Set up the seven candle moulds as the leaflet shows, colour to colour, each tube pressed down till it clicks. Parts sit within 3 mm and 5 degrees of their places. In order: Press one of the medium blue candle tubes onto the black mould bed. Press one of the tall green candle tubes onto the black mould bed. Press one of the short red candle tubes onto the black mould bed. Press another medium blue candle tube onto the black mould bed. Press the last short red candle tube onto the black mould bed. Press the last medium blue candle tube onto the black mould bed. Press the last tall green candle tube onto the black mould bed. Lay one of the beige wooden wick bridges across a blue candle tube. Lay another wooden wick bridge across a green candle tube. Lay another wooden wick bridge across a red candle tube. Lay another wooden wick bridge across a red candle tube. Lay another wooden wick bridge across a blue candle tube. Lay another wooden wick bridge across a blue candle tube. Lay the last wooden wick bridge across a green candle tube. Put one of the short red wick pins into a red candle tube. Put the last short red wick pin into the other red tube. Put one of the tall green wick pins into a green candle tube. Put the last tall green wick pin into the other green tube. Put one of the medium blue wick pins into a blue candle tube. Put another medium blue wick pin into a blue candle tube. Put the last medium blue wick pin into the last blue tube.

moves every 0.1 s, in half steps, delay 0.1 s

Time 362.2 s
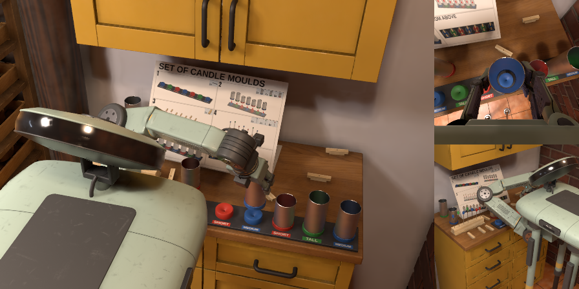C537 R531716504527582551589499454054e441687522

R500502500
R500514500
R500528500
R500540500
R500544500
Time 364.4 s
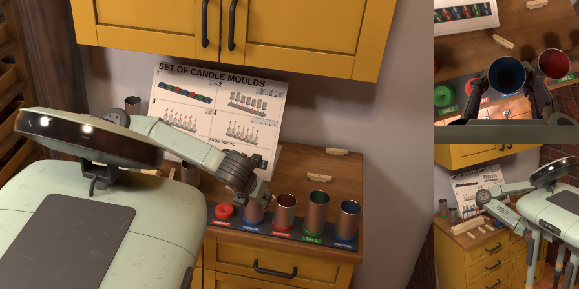C537 R531732504528581551589499454054e441693525

R500498500499500503500
hold
hold
R500498500501500502510
hold
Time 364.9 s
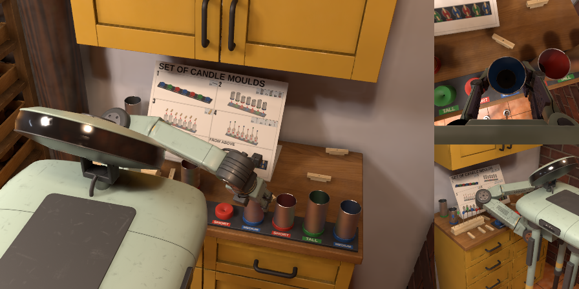C537 R531732504527582551589499454054e441693525

hold
hold
hold
hold
R500482500
R500462500
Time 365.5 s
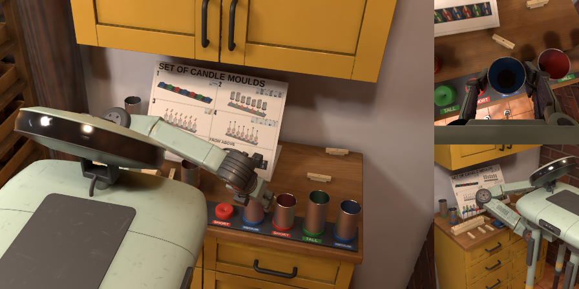C537 R531731504526582551589500454064e441692525

R500446500
R498442501
R490446508498502501500
R479452518496502501510
R462462532496502499500
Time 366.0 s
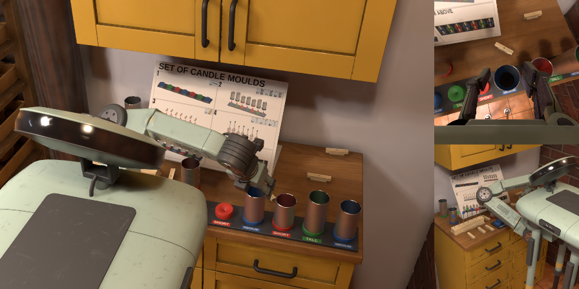C537 R529717505527582550588500453064e438688522

R446474546494502502500e429524490
R430490560493504504500e402526479
R419504566491504505500e385520461
R414514565491504505500e391530459
R414520563494504506500e399528452
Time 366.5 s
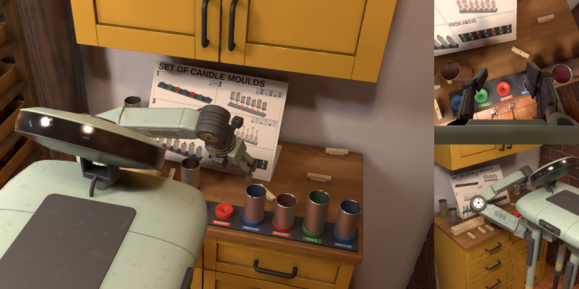C537 R515713517526586544587499451074e419693518

R413522566494504506500e411538456
R416522563493504504500e421534453
R427520552493504504500e435520452
R436518543496502506500
R453512531497502503500
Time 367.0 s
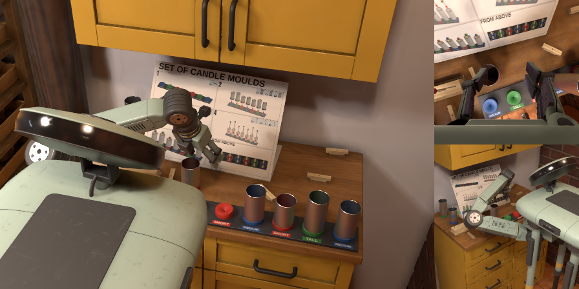C537 R493719534524590537585499447074e397702506

R468510524
R481506513499500503500
hold
hold
hold
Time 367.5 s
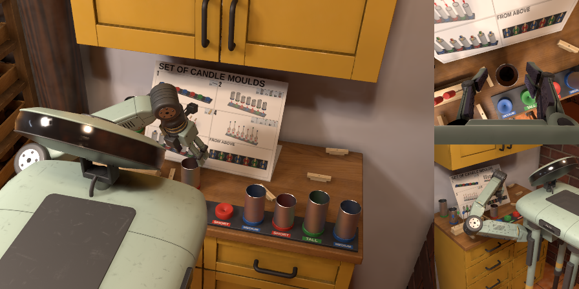C537 R486721539523591535584500446074e392705503

R502516499
R502532499
R502544499
R500548500
R500548500
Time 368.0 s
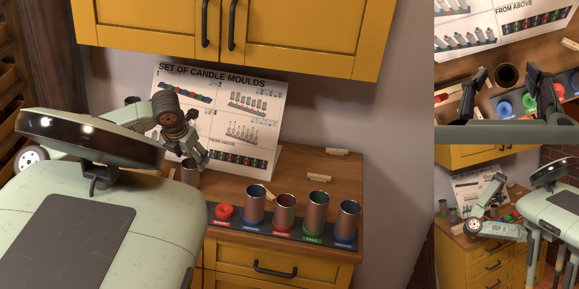C537 R486727539522591535584500446074e391708503

R500544500
R500532500
R500522500
hold
hold
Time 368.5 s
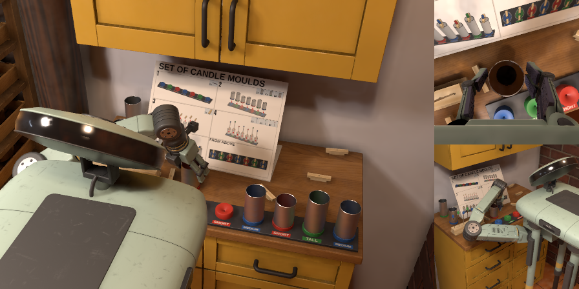C537 R486736539523591535584500446074e389713503

R500500500
R500500500500500500467
hold
hold
hold
hold
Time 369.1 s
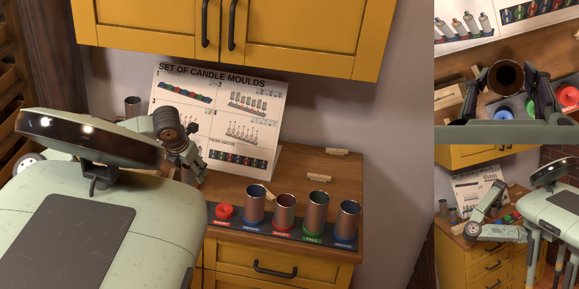C537 R486737538523591535584500446057e389714503

hold
hold
hold
hold
hold
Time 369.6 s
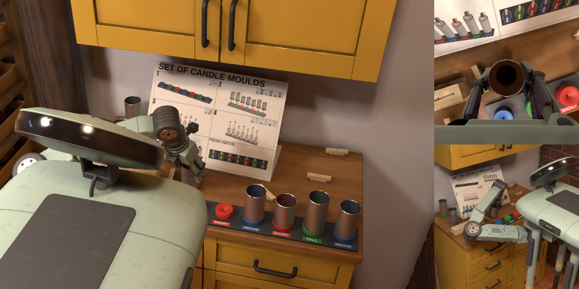C537 R486737539523591535584500446053e389714503

R501480497
R506460494500504500500
R519448481498514501500
R534448469497522499500
R548450456497530499500
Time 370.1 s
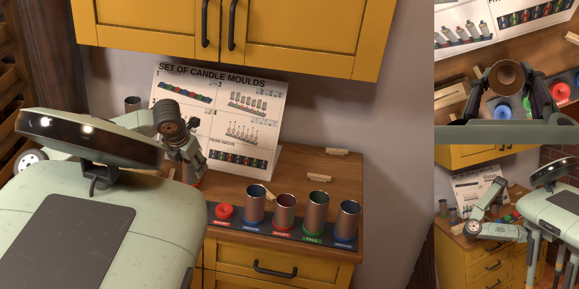C537 R488730537524591534582500443053e391710504

R556452447497538499500
R554464441498542501500e541490534
R550476441500540500500e539500533
R549490439500540500500
R544498438500540500500
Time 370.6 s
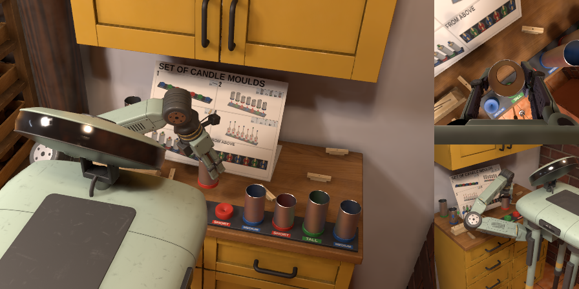C537 R502719521534591522557499418053e402706513

R537502447501536497500
R531504455501530497500
R524504466501522497500
R518504477500514500500
R508502487500508500500
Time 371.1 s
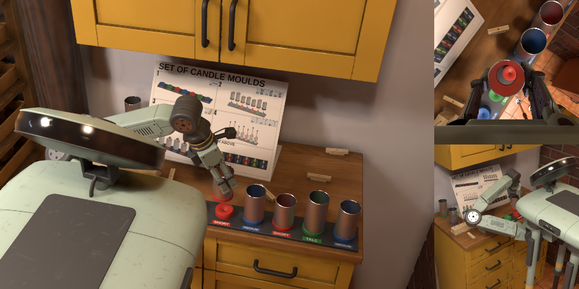C537 R510720510539591514534500406053e408707517

hold
hold
hold
R501512502
R500528500
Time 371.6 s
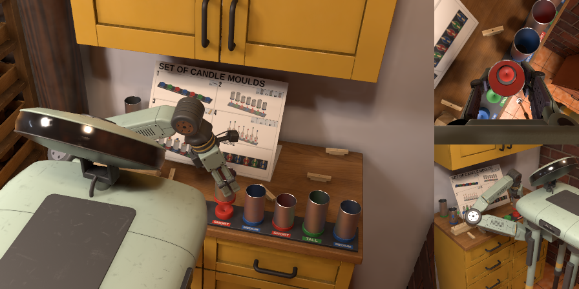C537 R511720508540591513530500405053e409708517

R500540500
R500540500
R500538500
R500534500
R500528500
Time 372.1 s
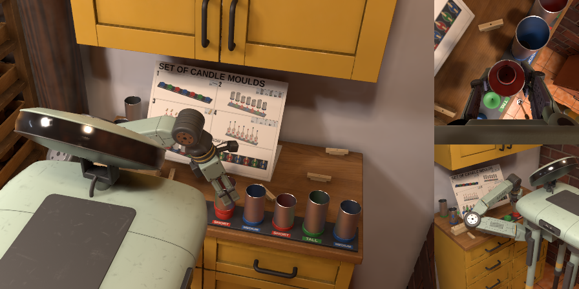C537 R511729508540591513530500405053e407713517

R499524498
R500522500
R500520500
R500522500
R500526500
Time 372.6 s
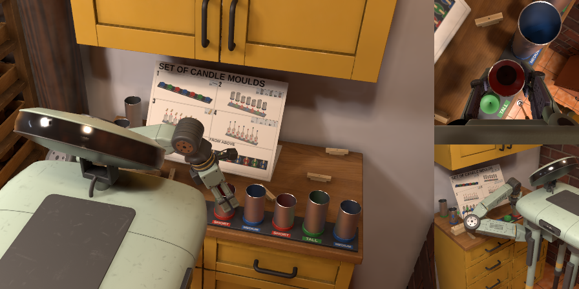C537 R511734508541590513530500405053e405716517

hold
hold
R500508500
R500502500
R500500500
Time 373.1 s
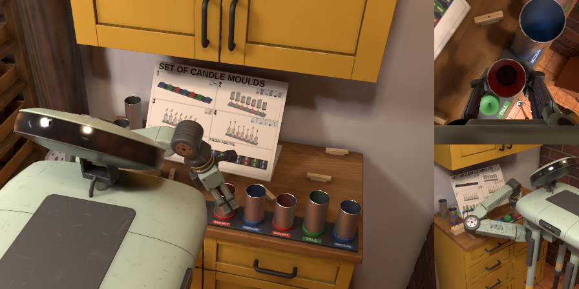C537 R511736508541590513531500405053e405717517

hold
hold
R500498500
R500496500
hold
hold
R500500500
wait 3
R500500500500500500511
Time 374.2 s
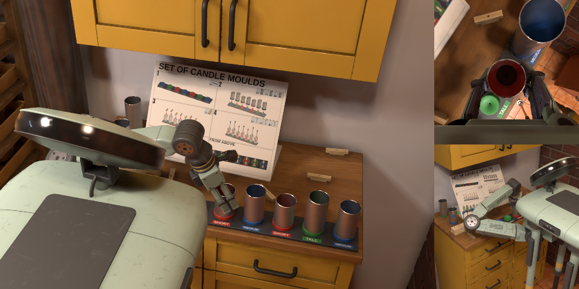C537 R511736508540591513530500405053e405716517

hold
R500498500
hold
hold
hold
R500482500
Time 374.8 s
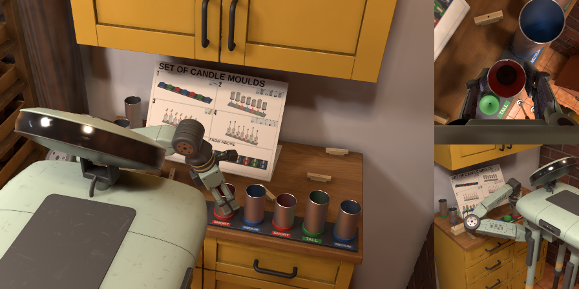C537 R511735508540591513530500405064e405716517

R500460500
R500444500
R499442503
R487444511499500498500
R474450522500500494510
